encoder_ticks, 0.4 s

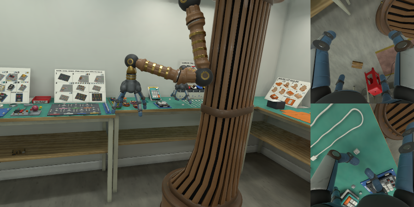R joints 37 -7 -38 101 -4 -95 -81, 496 -198 829, 1 0 -100, 14 99 0, 30, tips 0 -25 163, 144 0 160, 0 25 163, -144 0 160. L joints 11 -25 41 124 17 -104 45, 199 538 915, 0 0 -100, 0 -100 0, 195, tips 0 110 179, 110 0 179, 0 -110 179, -110 0 179. Torso joints 580. Base. Camera -855 1211 1276, 75 -62 -25, -62 -78 7
2467,1969,1613,3202,1998,961,1124,30,0,-25,163,144,0,160,0,25,163,-144,0,160,2172,1764,2517,3454,2237,869,2557,195,0,110,179,110,0,179,0,-110,179,-110,0,179,580,0,0,2048

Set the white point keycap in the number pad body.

2490,1951,1650,3179,1990,1002,1132,30,0,-25,163,146,0,157,0,25,163,-146,0,157,2171,1764,2516,3453,2236,869,2557,195,0,110,179,110,0,179,0,-110,179,-110,0,179,580,0,0,2048
